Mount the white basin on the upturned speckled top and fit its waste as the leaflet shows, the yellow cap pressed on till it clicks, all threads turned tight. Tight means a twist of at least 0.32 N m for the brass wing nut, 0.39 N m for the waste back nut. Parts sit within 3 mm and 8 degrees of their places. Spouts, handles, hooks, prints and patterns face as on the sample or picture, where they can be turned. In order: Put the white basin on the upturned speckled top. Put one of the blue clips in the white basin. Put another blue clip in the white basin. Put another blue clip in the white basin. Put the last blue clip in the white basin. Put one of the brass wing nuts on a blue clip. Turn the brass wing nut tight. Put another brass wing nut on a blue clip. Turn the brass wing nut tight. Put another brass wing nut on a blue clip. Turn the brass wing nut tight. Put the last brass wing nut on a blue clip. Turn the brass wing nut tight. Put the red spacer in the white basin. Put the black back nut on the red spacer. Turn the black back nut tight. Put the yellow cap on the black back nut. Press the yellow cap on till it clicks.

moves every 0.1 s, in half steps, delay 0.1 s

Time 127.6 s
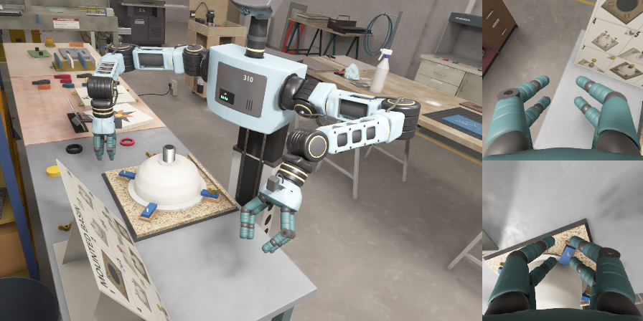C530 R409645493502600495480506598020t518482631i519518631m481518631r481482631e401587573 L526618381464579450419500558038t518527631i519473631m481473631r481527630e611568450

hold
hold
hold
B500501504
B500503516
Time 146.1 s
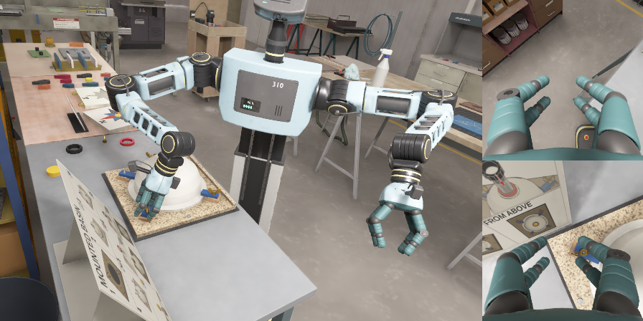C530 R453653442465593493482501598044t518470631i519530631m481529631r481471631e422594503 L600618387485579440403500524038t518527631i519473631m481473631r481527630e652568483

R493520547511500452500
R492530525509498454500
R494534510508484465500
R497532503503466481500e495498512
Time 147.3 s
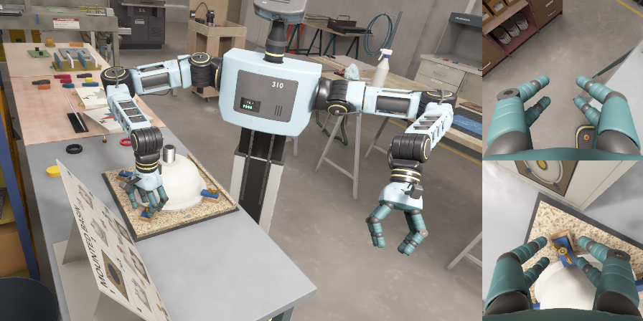C530 R452661451500600500411500546044t518470631i519530631m481529631r481471631e414593516 L600618387485579440403500524038t518527631i519473631m481473631r481527630e652568483

R500498502500424500500
R500498502500458500500
hold
R499500502
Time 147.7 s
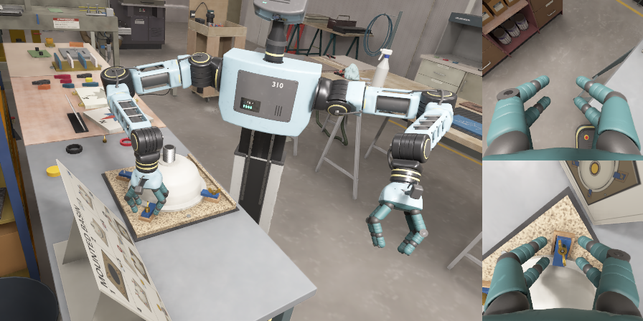C530 R453660451500600500400500500044t518470631i519530631m481529631r481471631e414593516 L600618387485579440403500524038t518527631i519473631m481473631r481527630e652568483

hold
hold
Rt500505500i500495500m500496500r500505500
R501500504
R501500504498494500500t500505500i500495500m500496500r500505500
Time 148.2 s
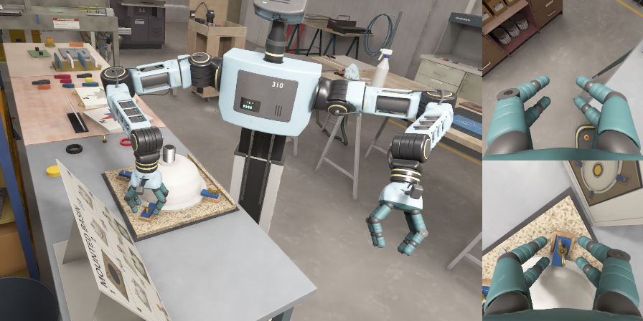C530 R452661451500600500400500498043t518471631i519529631m481529631r481471631e414593516 L600618387485579440403500524038t518527631i519473631m481473631r481527630e652568483

R501498504498486500500t500505500i500495500m500496500r500505500
R499498504500480500500t500505500i500495500m500496500r500505500
R499498502500478500500t500505500i500495500m500496500r500505500
R499500502500484500500t500505500i500495500m500496500r500505500
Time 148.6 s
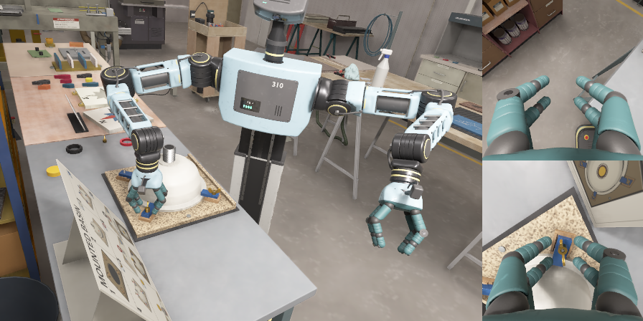C530 R453661451500600499400500492030t518478631i519523631m481524631r481477631e414593517 L600618387485579440403500524038t518527631i519473631m481473631r481527630e652568483

Rt500505500i500495500m500496500r500505500
R500500502500496500500t500505500i500495500m500496500r500505500
Rt500505500i500495500m500496500r500505500
Rt500505500i500495500m500496500r500505500
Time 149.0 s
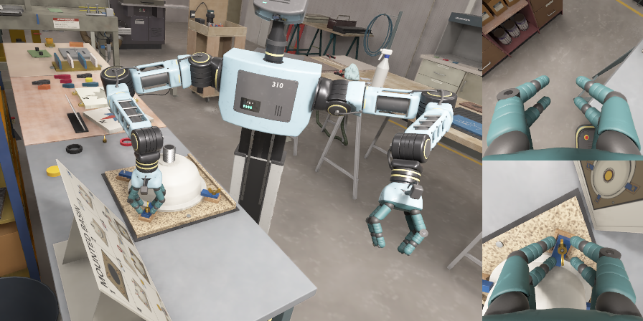C530 R452661451500600500401500485018t518484631i519518631m481519631r481483631e414593517 L600618387485579440403500524038t518527631i519473631m481473631r481527630e652568483

Rt500505500i500495500m500496500r500505500
Rt500505500i500495500m500496500r500505500
Rt500505500i500495500m500502500r500505500
R499498502500502500500t500505500i500495500r500505500
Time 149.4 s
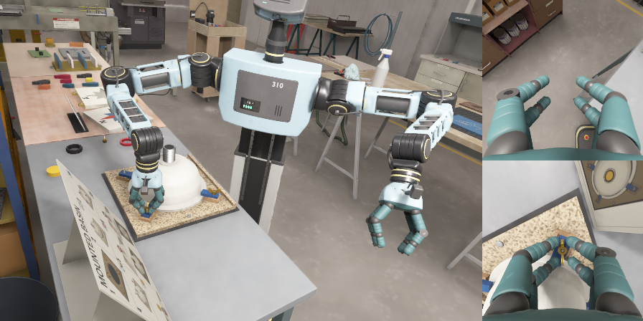C530 R453661451500600500401500484007t518490631i519512631m481515631r481488631e414593516 L600618387485579440403500524038t518527631i519473631m481473631r481527630e652568483

R499498502500506500500t501500500i500495500r500505500
R499498502500524500500i500495500r500505500
R499500502500542500500t500513494i500484492m500483494r500516492
R499500502500548500500t500525486i500470479m500467482r500530479
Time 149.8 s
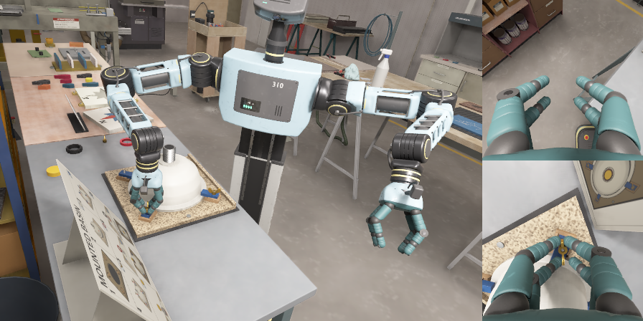C530 R453660451500600500401500489002t519490632i519508632m481518631r481492632e414593516 L600618387485579440403500524038t518527631i519473631m481473631r481527630e652568483

R499500502498548500500t500533477i500461466m500458470r500538466
R497498503498562500500t500531478m500464473r500536468e500498500
R497498503500578500500t500530479m500465474r500535469
R497498503500580500500t500529480
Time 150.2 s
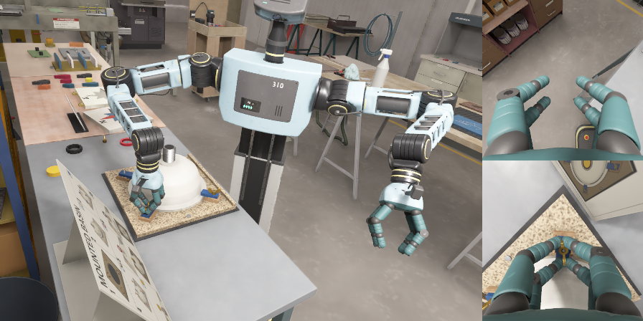C530 R453661451500600499401500517000t519493630i519506631m481510629r481497630e414594517 L600618387485579440403500524038t518527631i519473631m481473631r481527630e652568483

R497498503500570500500
R497498503500554500500
R497498503500538500500
R497498503500524500500
